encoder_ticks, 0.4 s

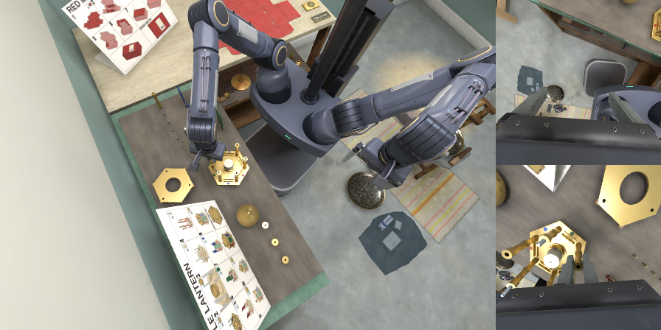R joints -7 45 24 81 -37 71 12, 517 -56 116, 0 1 -100, 49 -87 -1, 15. L joints -26 -20 -21 103 -27 98 3, 266 341 304, 0 0 -100, 0 -100 0, 110. Torso joints 476. Base. Camera 662 223 908, -27 -20 -94, -70 71 5
1972,2560,2322,2965,1632,2856,2189,15,1752,1820,1811,3218,1739,3158,2085,110,476,0,0,2048

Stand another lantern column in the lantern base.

1973,2562,2321,2968,1630,2850,2190,28,1752,1820,1811,3218,1739,3157,2085,110,476,0,0,2048
